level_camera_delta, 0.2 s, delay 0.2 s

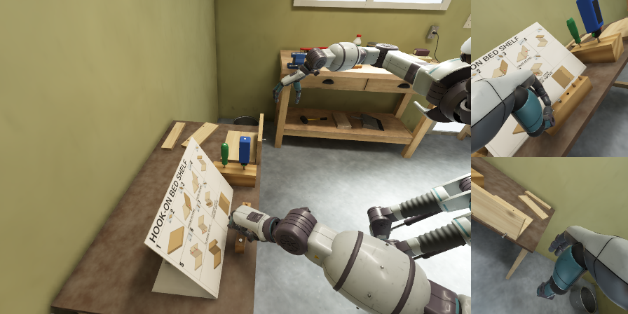R 296 563 1228, 0 100 1, -99 0 13, 90, tips 21 3 153, 30 113 155, 6 113 154. L 25 669 441, -22 96 16, 79 27 -54, 0, tips 24 -46 133, 27 -68 135, 9 -54 86. Base. Camera 727, 1 62 78, 100 -1 0

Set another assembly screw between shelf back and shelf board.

R500500500500500500501t500500500i500500500m500500500 L500471501t500498499i501503498m500500497 B500500500
